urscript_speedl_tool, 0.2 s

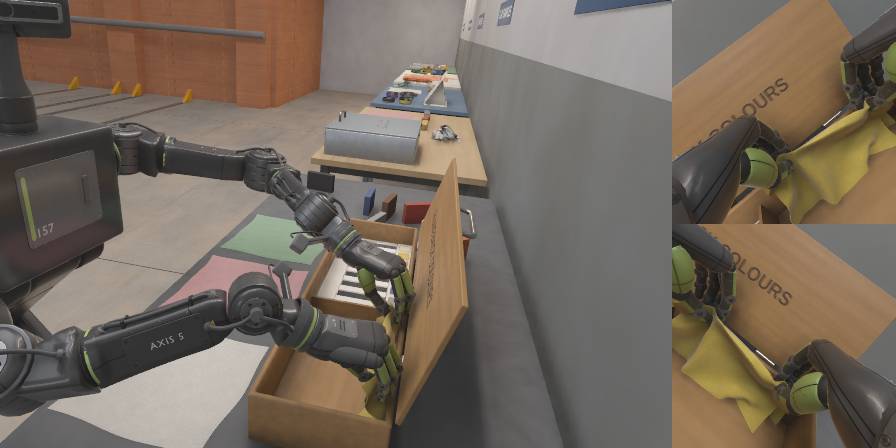R 91 464 524, 37 92 9, 93 -38 1, 0, tips 16 43 123, 22 55 126, 5 54 124, -13 50 122, -28 52 109. L 130 454 673, 33 91 -25, -82 40 41, 0, tips 15 -44 123, 21 -57 125, 4 -55 125, -12 -51 122, -28 -53 109. Base. Camera 1357, 3 39 92, 100 -7 0

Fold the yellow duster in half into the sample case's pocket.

speedl(in_tool([0.009, -0.037, 0.005, 0.18, 0.00, 0.02]), a=5) # right
rq_move(255) # right
set_thumb([0.000, 0.000, 0.000]) # right
set_index([0.000, 0.000, 0.000]) # right
set_middle([0.000, 0.000, 0.000]) # right
set_ring([0.000, 0.000, 0.000]) # right
set_little([0.000, 0.000, 0.000]) # right
speedl(in_tool([0.012, 0.047, -0.002, -0.18, -0.01, -0.01]), a=5) # left
rq_move(254) # left
set_thumb([0.000, 0.000, 0.000]) # left
set_index([0.000, 0.000, 0.000]) # left
set_middle([0.000, 0.000, 0.000]) # left
set_ring([0.000, 0.000, 0.000]) # left
set_little([0.000, 0.000, 0.000]) # left
set_base([0.000, 0.000, 0.00])
